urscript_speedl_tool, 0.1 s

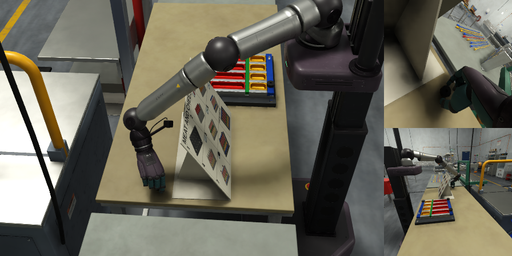R -151 1188 956, 0 100 0, 42 0 -91, 23, tips 15 20 124, 15 74 125, 7 43 74, -9 40 66, -21 39 60. Base. Camera 2058, -2 70 72, 100 3 0

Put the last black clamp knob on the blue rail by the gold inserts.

speedl(in_tool([0.000, 0.000, 0.000, 0.00, 0.00, 0.00]), a=5)
rq_move(208)
set_thumb([-0.001, 0.019, 0.000])
set_index([0.000, -0.019, 0.000])
set_middle([0.000, 0.000, 0.000])
set_ring([0.000, 0.000, 0.000])
set_little([0.000, 0.000, 0.000])
set_base([0.000, 0.000, 0.00])
